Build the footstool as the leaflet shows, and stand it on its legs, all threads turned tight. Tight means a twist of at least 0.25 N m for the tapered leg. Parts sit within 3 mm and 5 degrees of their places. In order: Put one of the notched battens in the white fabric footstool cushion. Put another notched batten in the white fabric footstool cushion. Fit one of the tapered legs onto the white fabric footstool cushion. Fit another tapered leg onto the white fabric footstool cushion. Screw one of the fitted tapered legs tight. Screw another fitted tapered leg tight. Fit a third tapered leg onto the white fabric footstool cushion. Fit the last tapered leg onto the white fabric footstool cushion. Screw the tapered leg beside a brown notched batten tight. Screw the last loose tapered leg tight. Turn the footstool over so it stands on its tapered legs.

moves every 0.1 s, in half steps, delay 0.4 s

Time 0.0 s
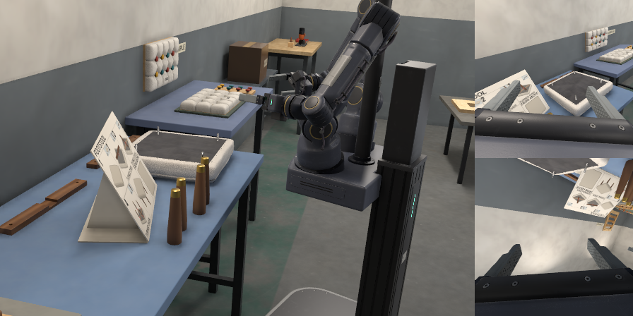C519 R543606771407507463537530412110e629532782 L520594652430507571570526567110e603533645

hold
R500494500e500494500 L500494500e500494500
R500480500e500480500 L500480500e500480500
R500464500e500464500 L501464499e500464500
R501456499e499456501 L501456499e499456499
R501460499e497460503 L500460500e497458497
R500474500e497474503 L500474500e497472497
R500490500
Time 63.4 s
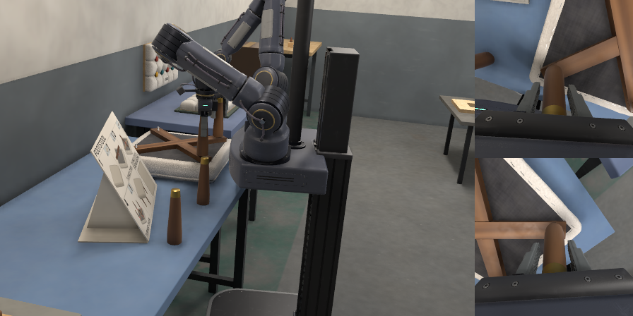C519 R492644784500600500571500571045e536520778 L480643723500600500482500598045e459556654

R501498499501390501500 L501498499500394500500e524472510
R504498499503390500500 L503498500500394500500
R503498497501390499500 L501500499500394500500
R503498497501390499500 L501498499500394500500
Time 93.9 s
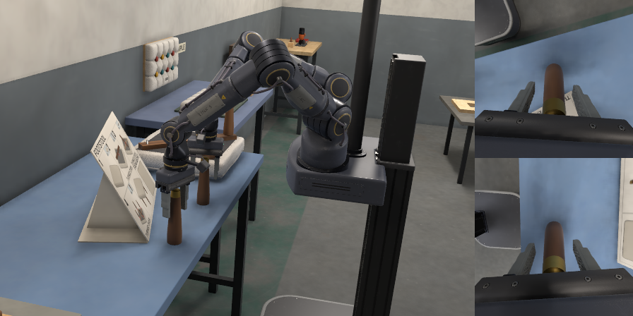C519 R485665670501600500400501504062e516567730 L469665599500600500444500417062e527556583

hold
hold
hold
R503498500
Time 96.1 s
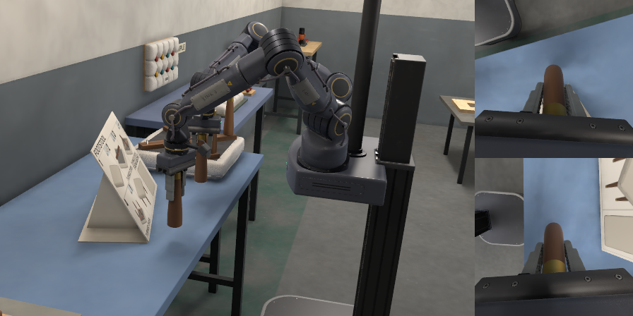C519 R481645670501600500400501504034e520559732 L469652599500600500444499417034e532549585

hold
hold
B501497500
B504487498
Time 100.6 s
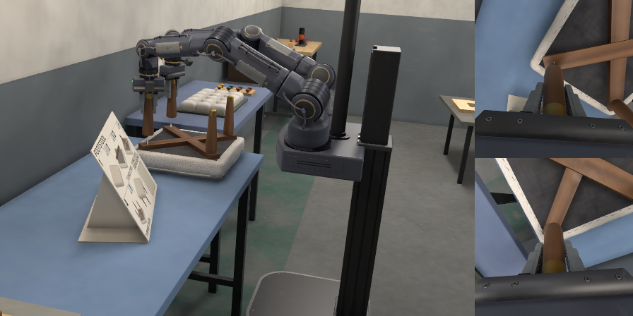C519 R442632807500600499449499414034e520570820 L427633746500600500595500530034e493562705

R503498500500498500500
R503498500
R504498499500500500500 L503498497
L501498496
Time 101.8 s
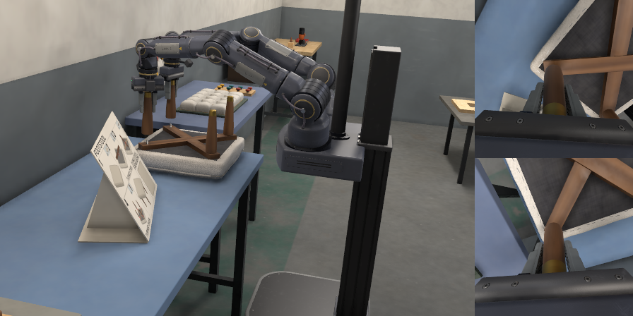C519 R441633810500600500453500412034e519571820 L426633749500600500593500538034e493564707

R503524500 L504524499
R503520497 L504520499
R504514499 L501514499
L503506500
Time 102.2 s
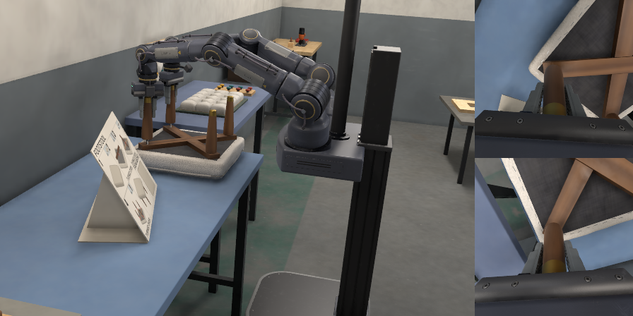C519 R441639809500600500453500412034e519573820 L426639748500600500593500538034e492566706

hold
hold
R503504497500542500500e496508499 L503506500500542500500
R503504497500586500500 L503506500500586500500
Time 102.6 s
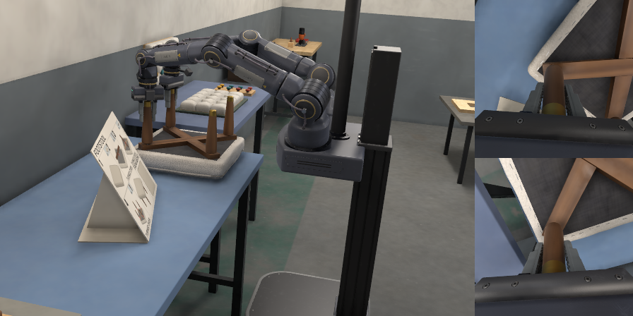C519 R441642809500600500453500412033e519574821 L426642748500600500593500538034e491567706

R503504497500610500500 L503506500500610500500
R503504497500610500500 L503506500500612500500
R501504499499610501500 L503506500500610500500
R501504499499610501500 L503506500499610499500
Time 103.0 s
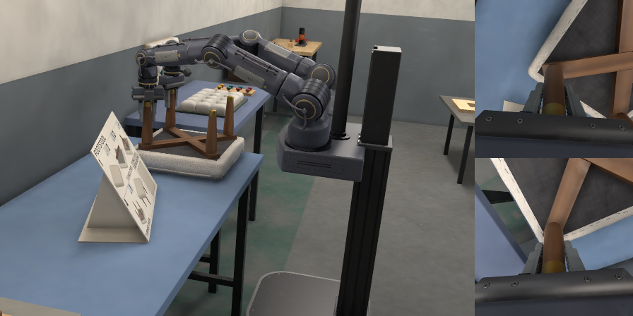C519 R441642809500600500438500422033e519574821 L426642748500600500598500521034e491568706

R501504499499610501500e497502497 L503506500499610499500
R501504499499610501500 L503506500500612500500
R501504499499610501500 L503506500500610500500e490518490
R501504499499614501500 L503506500499614499500
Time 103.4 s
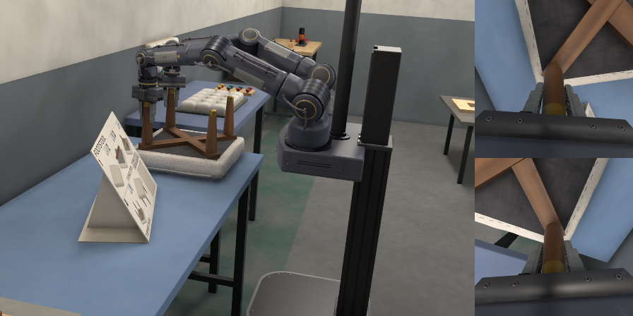C519 R441642809500600500401500488033e518573819 L426642748500600500584500446034e490569705

R501504499500610500500 L503506500499610499500
R501504499500610500500 L503506500499612499500
R501504499500610500500 L503506500499610499500
R501504499500610500500 L503506500499610499500
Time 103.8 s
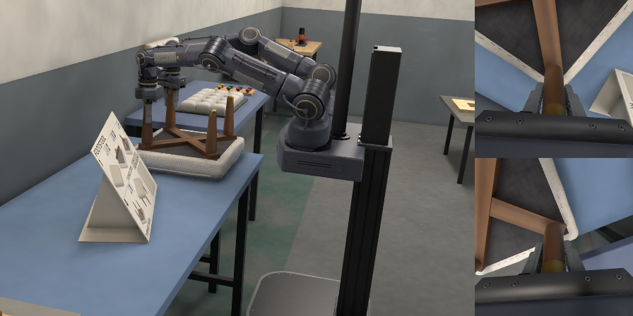C519 R441642809500600500421500561033e518572818 L426642748499600500522500403034e489570703

R501504499499612501500 L503506500500612500500
R501504499499612501500 L503506500500612500500
R501504499500612500500e497500494 L503506500500612500500e493518493
R500504500500610500500 L503506500500610500500
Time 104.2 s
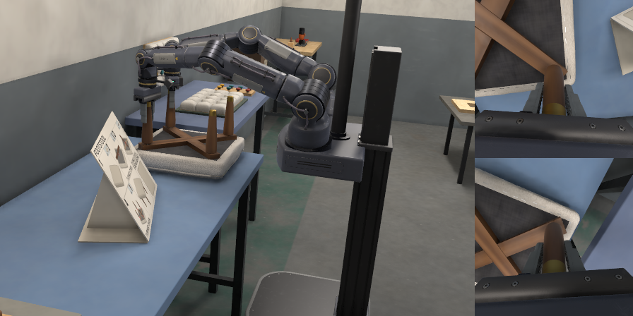C519 R441642809500600500486500599033e518570816 L426642748500600500448500415034e489572702

R501504501499610501500 L503506500500612500500
R501504501499612501500 L503506500500612500500
R501504501499614501500 L503506500500612500500
R501504501501612501500 L503506500500612500500
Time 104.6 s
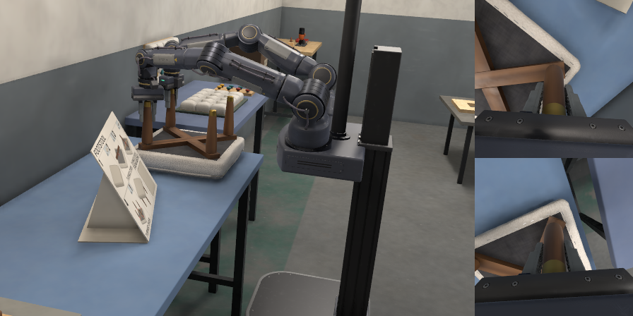C519 R441642809500600500560499580033e518568814 L426642748500600500403500476034e488574700

R503504500501612501500 L503506500500612500500
R503504500501612501500 L503506500500614500500e494518497
R503504500499612501500 L503506500500612500500
R503504500500612503500 L503506500500612500500
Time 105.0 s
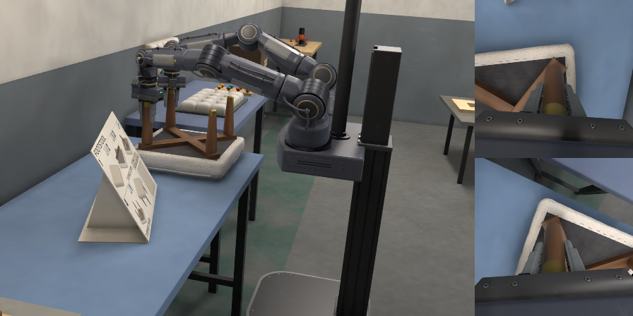C519 R441642809501600500599499515033e518567812 L426642748500600500414500550034e487575699

R503504500501612501500e497500492 L503506500500612500500
R503506500500604500512 L503508500500604500511
R503506500500574500500 L503508500500574500500
R503506500501528499500 L503508500500528500500
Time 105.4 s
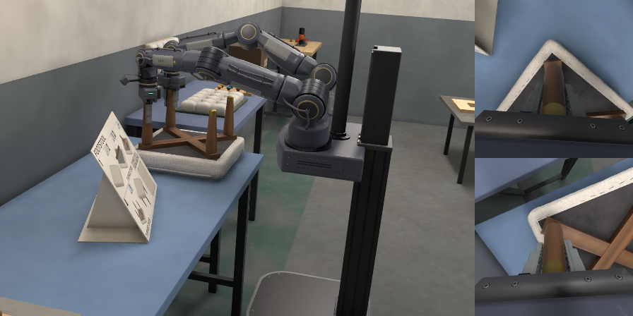C519 R441642809500600499575499433033e518564808 L426642748500600500484500599034e486577698

R503504500501466499500 L503508500500468500500
R503498500501416501500 L501500499500418500500
R504494499501392501500 L504494499500392500500e500500506
R504498499500386500500 L503496500500384500500
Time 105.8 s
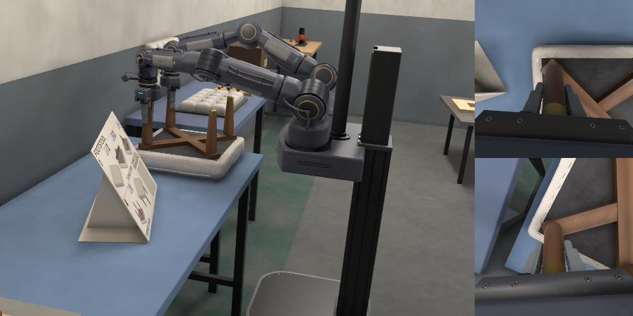C519 R441643809500600499533499406041e517564808 L426642748500600500534500594036e486578698

R501498499500384500500 L503500500500384500500
R501500501500386500500 L503498500499386501500
R503498500500384500500 L504498499499384501500
R504500499501384499500 L503498497500384500500
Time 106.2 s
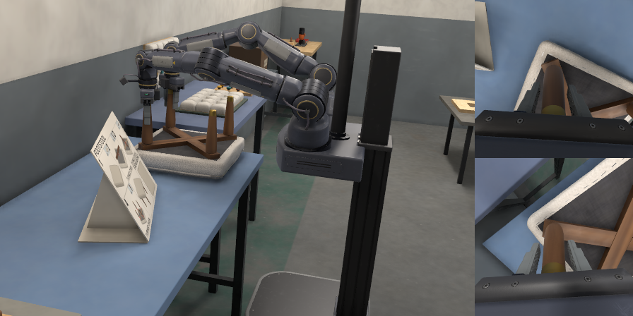C519 R441643809500600500579500439045e518564809 L426643749500600500478500598045e486577698

R503500500501388499500e497518514 L501500499500386500500e501506507
R501500499500386500500 L501498499500386500500
R503498500500388500500 L503500500500388500500
R504498499500384500500 L503498500501384501500
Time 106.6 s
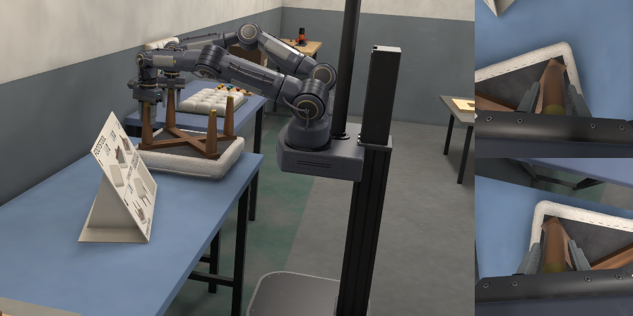C519 R441643809500600500599500515045e518566811 L426643748500600500414500551045e487575699

R503498500500384500500 L504498499500384500500
R501498499500384500500 L503498497500384500500
R501498499501386501500 L503498500500384500500
R503498500501386501500e499516510 L503498500500386500500e499502510
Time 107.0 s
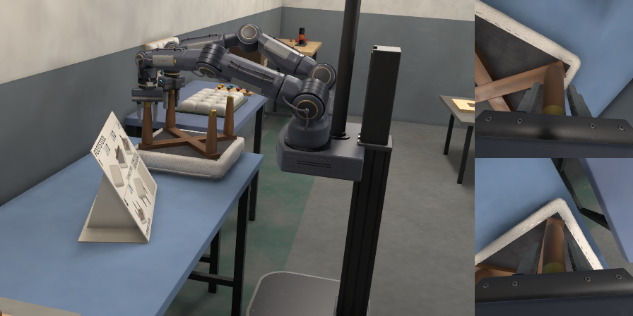C519 R441643809500600500558500582045e518568814 L426643749500600500404500474045e487574700

R503498500500386500500 L503498500500386500500
R503500500501388499500 L503500497500388500500
R503500497501388499500 L503498497499388501500
R503500497500384500500 L503498497500386500500
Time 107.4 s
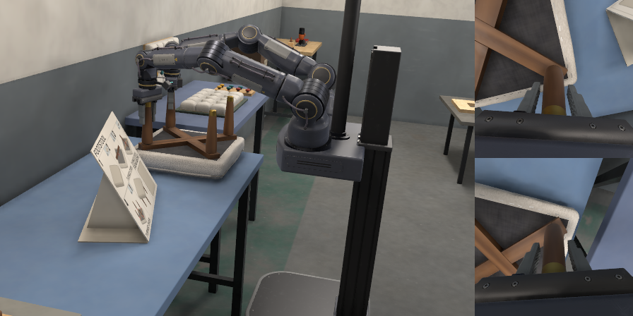C519 R441643809500600500480500598045e518569816 L426643749500600500454500411045e488572701

R503498500500384500500 L503498500500384500500
R503498500501386501500e499516510 L503498500500386500500
R503498497501384501500 L503498500499384501500
R501500499500384500500 L501498499500384503500e500500508
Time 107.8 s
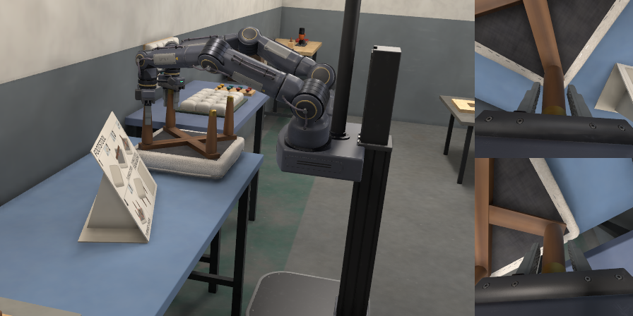C519 R441643809500600500410500544045e518572818 L426643748500600500541500409045e489570703

R503498500500386500500 L503498500501386501500
R503498500500394500473 L503500497500394500474
R503498497500426500500 L503498497500426500500
R501500499500466500500 L503498500500466500500
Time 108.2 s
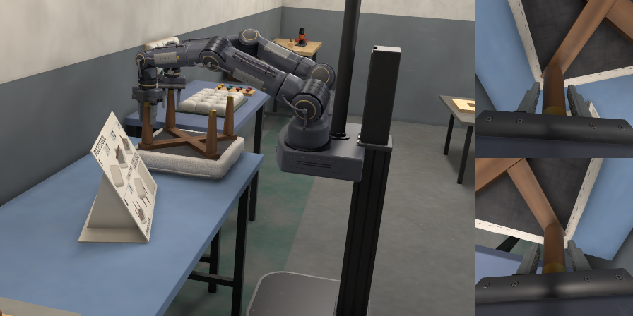C519 R441643809500600500403500475045e519573820 L426643749500600499591500458045e490570705

R501498499501490501500
L503500500500498500500
hold
hold
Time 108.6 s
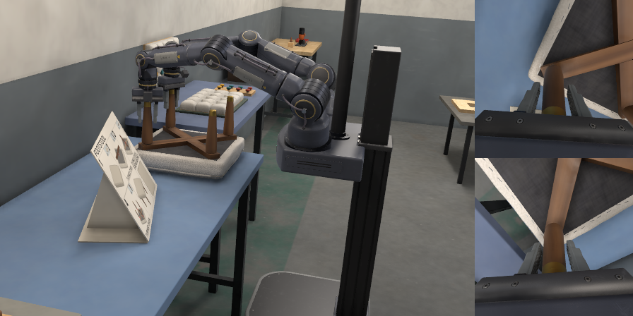C519 R441643809500600499436500423035e518575821 L426643748500600500598500519042e491569706

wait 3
R503498497500500500500
hold
R501498496
hold
hold
R501498496500544500500 L503500500500546500500
R501498496500590500500 L503500500500590500500
R501498496500614500500e496500490 L503500500500614500500
R501498496499616501500 L503500500501616499500
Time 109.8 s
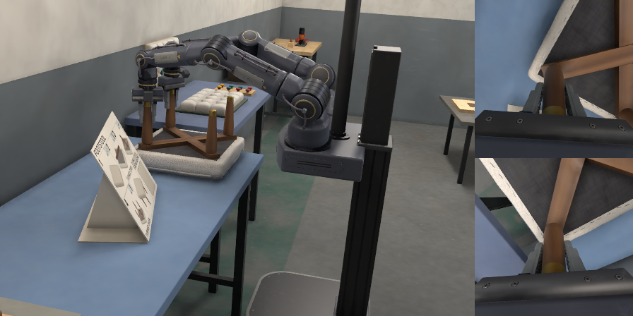C519 R441643809500600500438500422034e518574821 L426643748500600500598500521034e491569707

R501498496499616501500 L503500500501616499500e490518487
R501498496499616501500 L503500500501616499500
R501498496499614501500 L503500500501614499500
R501498496499614501500 L503500500501614499500
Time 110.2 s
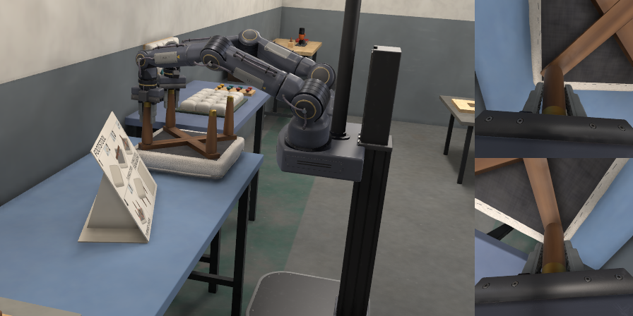C519 R441643809500600500404500470034e518573820 L426643748500600499593500462034e490569706

R501498496499616501500e497498492 L503500500500616500500
R501498496499616501500 L503500500500616500500
R501498496499616501500 L503500500500618500500
R501498496500614503500 L503500500500614500500
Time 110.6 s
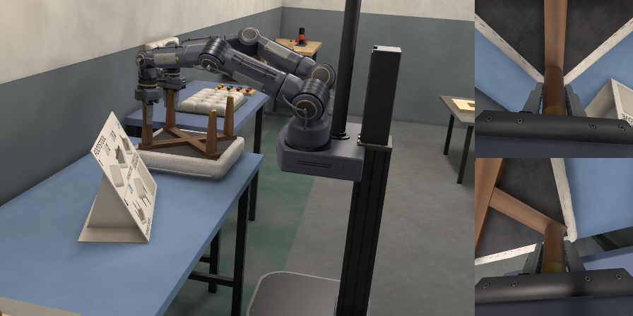C519 R441643809500600500413500549034e518572818 L426643748500600500537500407034e489571703

R501498496500616503500 L503500500500616500500
R501498496499614501500 L503500500500616500500
R500498497500616500500e496502490 L503500500500616500500e493520496
R500498497500616500500 L503500500500618500500
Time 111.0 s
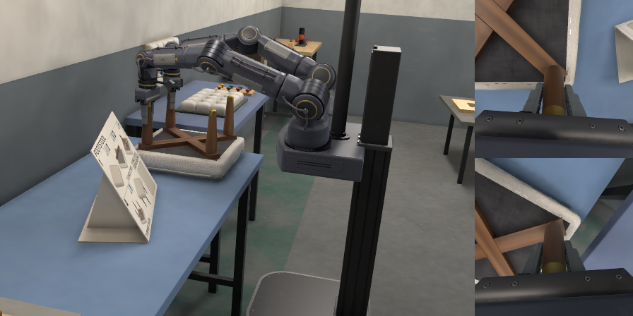C519 R441643809501600500475500597034e518570817 L426643748500600500458500409034e489572702

R500498497499616501500 L503500500501618499500
R500498497500616503500 L503500500501616499500
R500498497500616503500 L503500500501614499500
R501498499499616501500 L503500500500616500500
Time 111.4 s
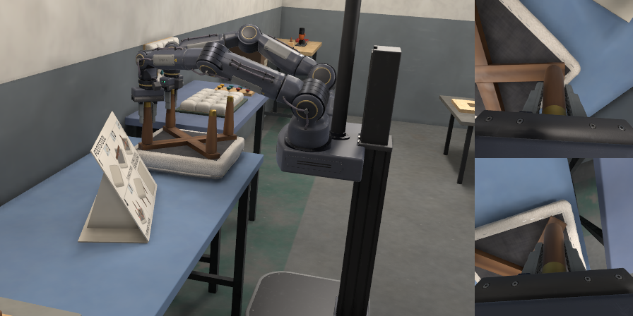C519 R441643809501600500553499585034e518568814 L426643748500600500406500467034e488573700

R503498497499614501500 L503500500500614500500
R503498497499614501500 L503500500499614499500e496520501
R503498497499612501500 L503500500499614499500
R503498497500612503500e497498492 L503500500500614500500
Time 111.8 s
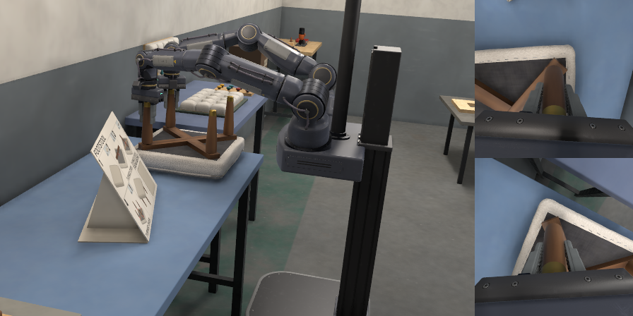C519 R441643809501600501598499519034e518567812 L426643748500600500412500547034e487575699

R503498497500614503500 L503500500500614500500
R503498497501608501511 L503500500500608500511
R503498497500574500500 L503500500500574500500
R503498497500530500500 L503500500500530500500
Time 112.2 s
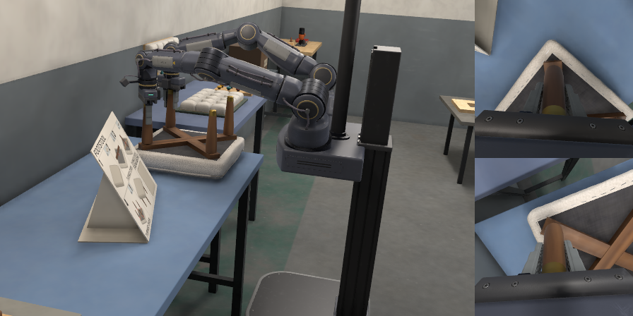C519 R441643809501600500582499443034e517565809 L426643748500600500473500596034e486577698

R503498497501466501500 L503500500500466500500
R503498497500416500500 L503500500500416500500
R503498500500392500500 L503498497500392500500
R504498501500384500500 L501498499500384500500e501500507
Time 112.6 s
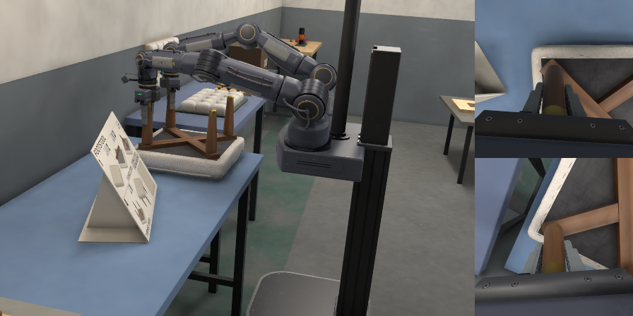C519 R441643809501600500533500406034e517564807 L426643748500600500534500594034e486578698

R503498500500384500500 L503498497499384501500
R503498500500384500500e499516518 L504498499499384501500
R503500500500386500500 L503498500500386500500
R503500500500386500500 L503498500500386500500e500504508
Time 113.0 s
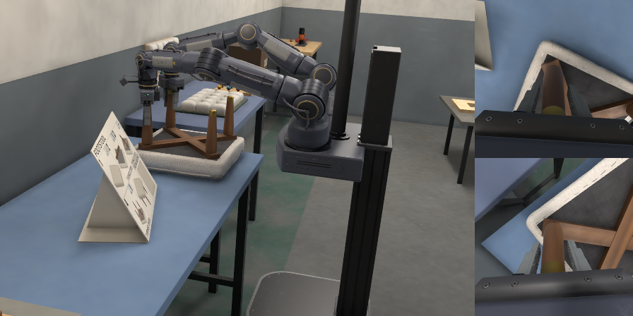C519 R441643808500600500579500438045e517565808 L426644748500600500479500598045e486577698

R503500500500386500500 L501498499500386500500
R501498499500386500500 L503500497500384500500
R501498499501388501500 L503498500500386500500
R503498500501386501500 L503498500500386500500
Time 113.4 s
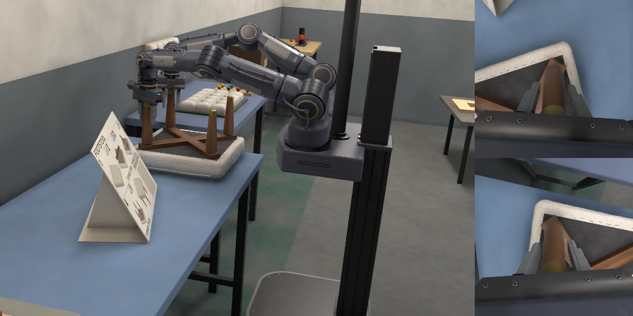C519 R441643809500600500599500515045e518566812 L426643749500600500414500551045e487575699

R503498500501386499500 L503498500500388500500
R503498500501386499500e497520511 L503498497499388501500
R501498499500384500500 L503498497499384501500
R504498499500386500500 L503498500500384500500e503502506
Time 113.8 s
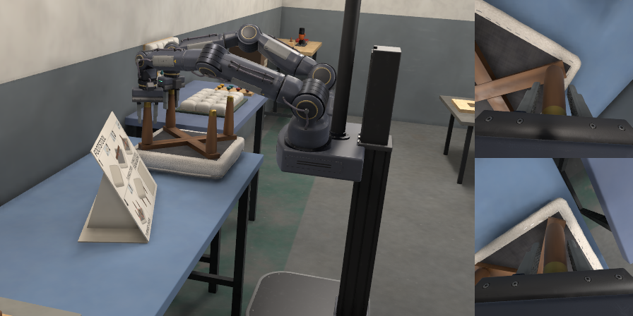C519 R441644808500600500557500582045e518568814 L426644749500600500404500472045e487574700

R503498497500388500500 L503498500501386501500
R503500497501384501500 L503500497500384500500
R503500500501388501500 L503498497500388500500
R503498500500386500500 L503498500500386500500
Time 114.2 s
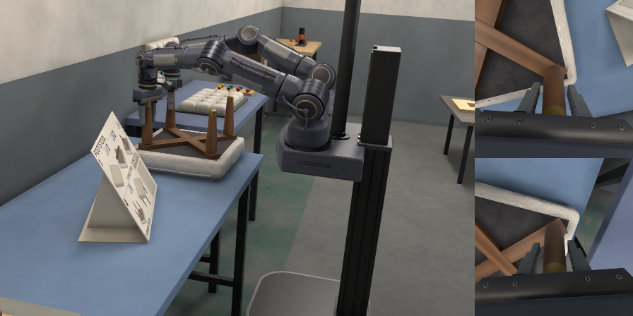C519 R441643809500600500480500598045e518570816 L426643749500600500453500412045e488572702

R503498500501388499500 L503498500500388500500
R501498499500386500500 L503498500500386500500e503502508
R501498499501384501500 L503498497499384501500
R503498500501386501500e497516508 L503498497499388501500
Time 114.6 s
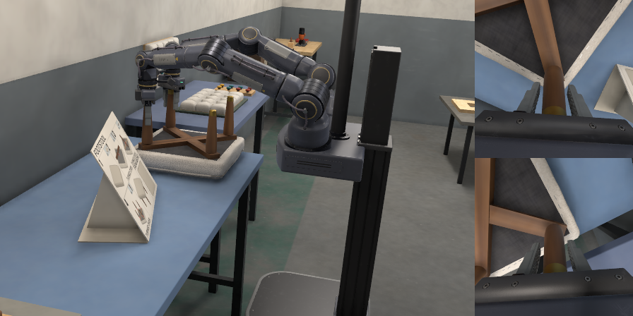C519 R441643809500600500415500553045e519571818 L426644748500600500532500405045e489571703

R503498500500388500500 L503498500501388501500
R503500500500392500474 L503498500501392501473
R503500497500428500500 L501498499500428500500
R503498497501464501500 L503498497500464500500
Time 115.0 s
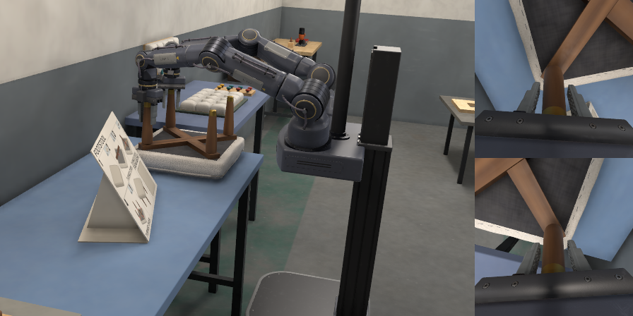C519 R441643808500600500403500475045e518573819 L426644748500600499591499458045e490570705

hold
R500498497500498500500
hold
hold
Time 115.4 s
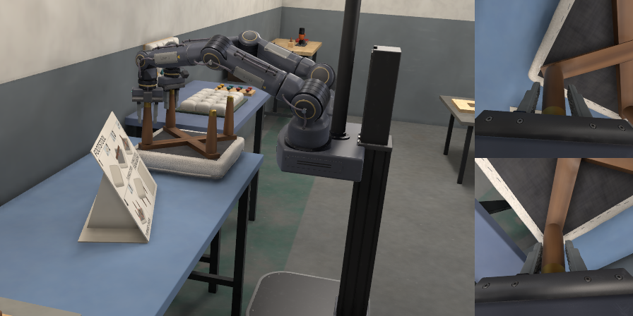C519 R441644809500600500436500423035e518575821 L426643749500600500598500519044e491569706

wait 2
R500498497501546501500 L504498499500546500500
R500498497501590501500 L504498499500590500500
R500498497501614501500e497500494 L504498499500612500500e490516490
R500498497499614501500 L503498497500614500500
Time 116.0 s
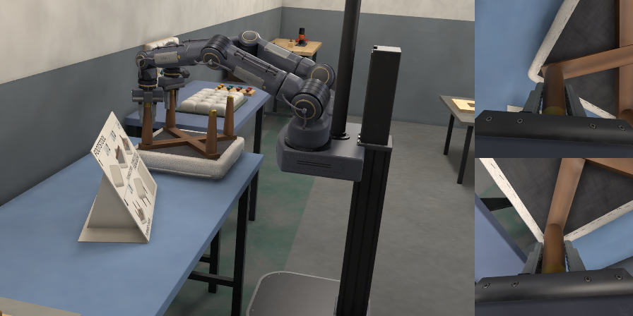C519 R441644809501600500438500422034e518575821 L426644749500600500598500521034e491568706

R501498499499616501500 L501498499500616500500
R501498499499618501500 L501498499500618500500
R501498499500618500500 L501498499500616500500
R503498497500614500500 L501498499500614500500
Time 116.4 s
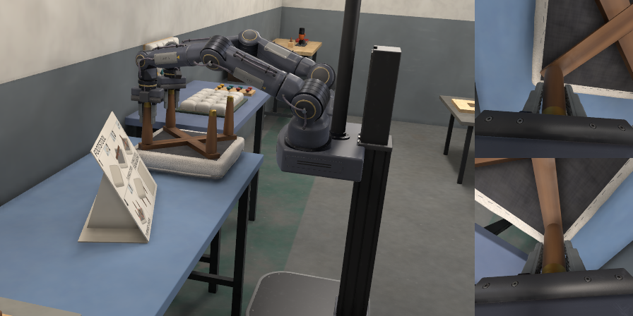C519 R441644809500600500408500461034e518574820 L426644749500600500596500472034e490569705

R503498497501614501500 L501498499500614500500
R503498497500614500500 L501498499500614500500
R503498497500614500500e497498492 L501498499500614500500e494520494
R503498497501612501500 L503498500500614500500
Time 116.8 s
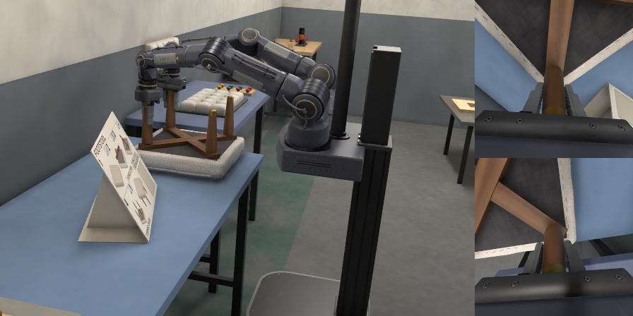C519 R441644809500600500408500540034e518572819 L426644748500600500546500411034e489570703

R503498497500614500500 L503498500500614500500
R503498497500616500500 L503498500500616500500
R503498497500614500500 L503498500500614500500
R504498496500614500500 L503498500500614500500
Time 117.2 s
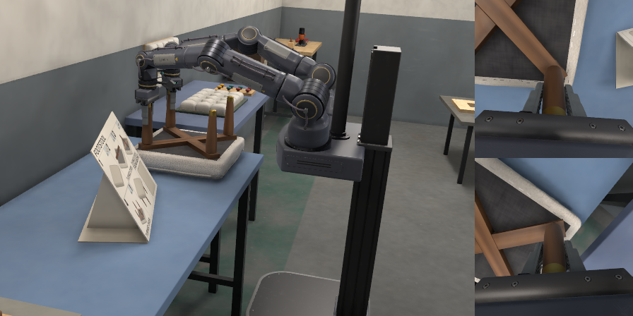C519 R441644809500600500466500594034e518570817 L426644748500600500466500406034e488572701

R504498496501614501500e497498492 L503498500500614500500
R503498494499614501500 L503498500500616500500
R503498494499614501500 L503500500501614499500e493522499
R503498494499616501500 L504500501501616499500
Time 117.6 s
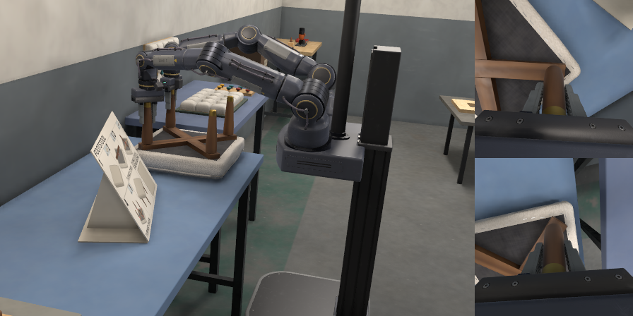C519 R441644809501600500544500590034e518568814 L426644748500600500409500459034e488573700

R503498494499616501500 L504500501501616499500
R503498494499614501500 L504500501500616500500
R501498496499612501500 L504500501500614500500
R501498496499614501500 L504500501499614499500
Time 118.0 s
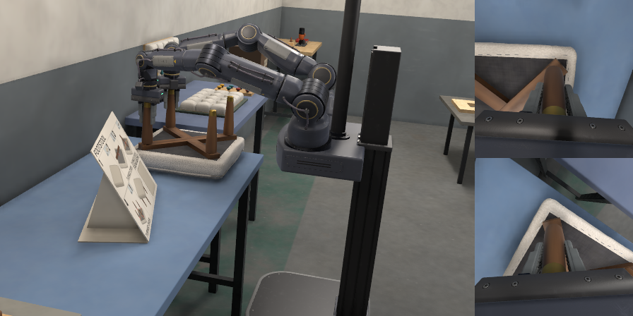C519 R441644809500600501595499530034e518567813 L426644748500600500407500537034e487575699

R501498496500614503500 L504500501499614499500e496520504
R500498494500610503511 L504500499499610499511
R500498494500572503500 L504500499499572499500
R501498496500526503500 L504500499500526500500
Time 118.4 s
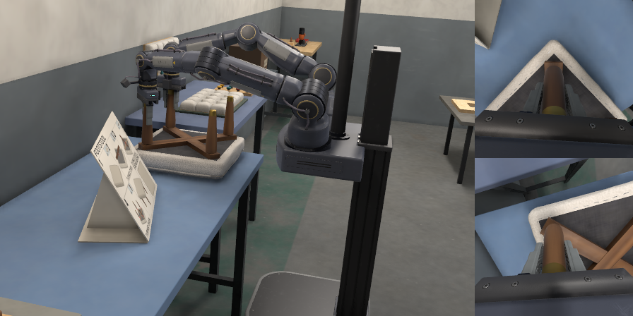C519 R441644809501600501587499451034e517566809 L426644748499600500464500593034e486577698

R501498496500466503500 L504500499500466500500
R500498497501416501500e499512516 L503498497500416500500
R501498501501390501500 L501496499500392500500
R503498503500384500500 L503498500500384500500
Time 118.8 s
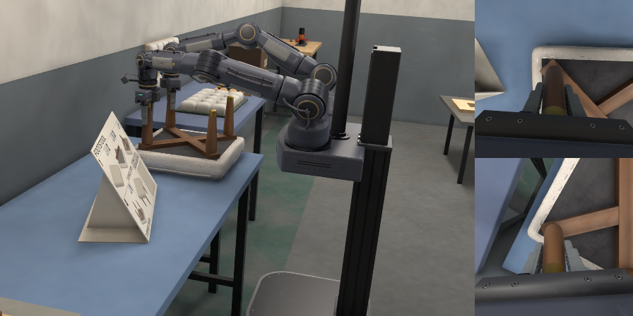C519 R441644809501600500535499406034e517564807 L426644748500600500532500595034e486579697

R503498500500386500500 L503498500500386500500
R503498500501388499500 L503498500500388500500e500504508
R503498497501386499500 L503498500500386500500
R503498500500384500500 L503500497500384500500
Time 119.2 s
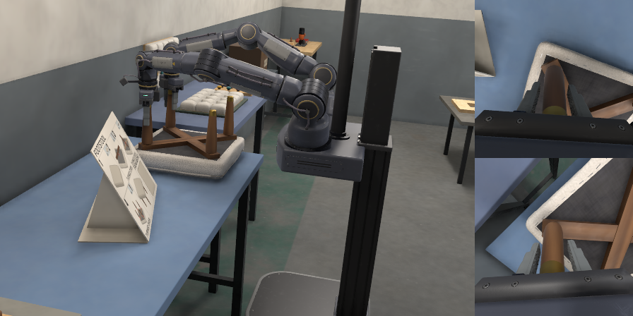C519 R441644808500600500573500431045e517565809 L426644748500600500488500599045e486577697

R503500500500388500500 L503498497500386500500
R503498500500386500500 L503498500500384500500
R503498497500388500500 L503498500500388500500
R503498500500388500500e500516514 L503498500500388500500
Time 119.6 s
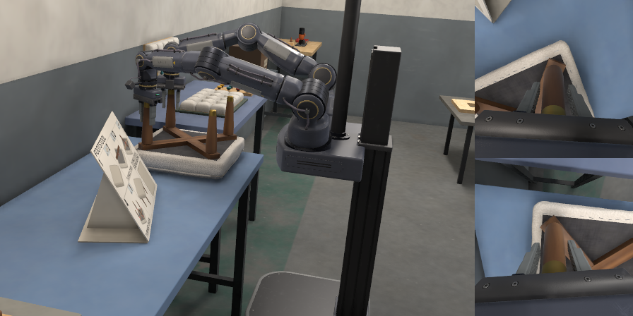C519 R441644808501600500600499506045e518566811 L426644749500600500419500559045e487576698

R503500500500388500500 L504498499500388500500
R503500500501384501500 L503498500500386500500e500502508
R503498500501386501500 L501498499500386500500
R501498499500386500500 L503498497500386500500
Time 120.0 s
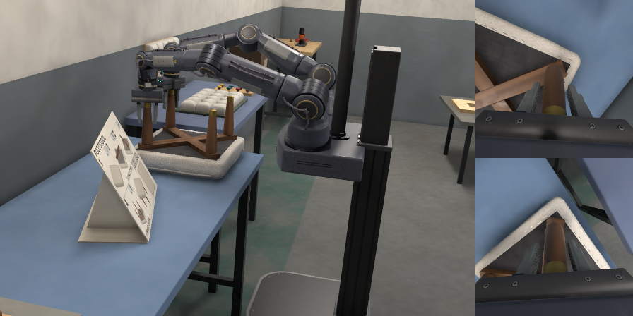C519 R441644808500600500565500576045e518568814 L426644749500600500402500482045e487574700

R503498497501386499500 L503498497500386500500
R504498499501386499500 L503498500500386500500
R503498500500386500500e499518510 L503498500500386500500e501504510
R501500501500386500500 L503498500500384500500
